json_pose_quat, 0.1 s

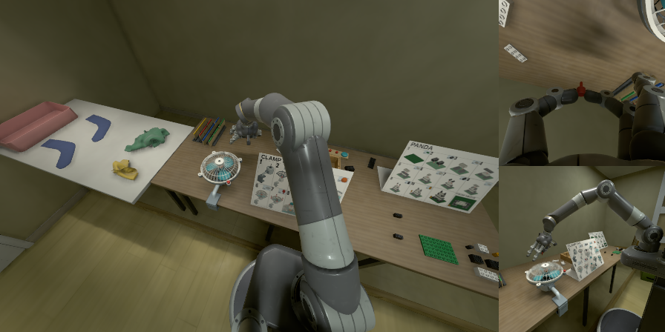R 696 427 183, 39 14 -91, -35 94 0, 8, tips 0 -18 157, 30 96 176, 0 14 160, -30 95 176. Base. Camera 11 181 851, 58 20 -79, 32 -95 0
{"arm": {"position": [0.696, 0.427, 0.183], "rotation": [0.209, -0.172, 0.962, 0.038], "gripper": 0.008, "thumb": [0.000, -0.018, 0.157], "index": [0.030, 0.096, 0.176], "middle": [0.000, 0.014, 0.160], "ring": [-0.030, 0.095, 0.176]}, "base": [0.000, 0.000, 0.000]}

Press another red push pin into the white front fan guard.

{"arm": {"position": [0.664, 0.465, 0.191], "rotation": [0.207, -0.216, 0.953, 0.047], "gripper": 0.000, "thumb": [0.000, -0.005, 0.150], "middle": [0.000, -0.007, 0.147]}}
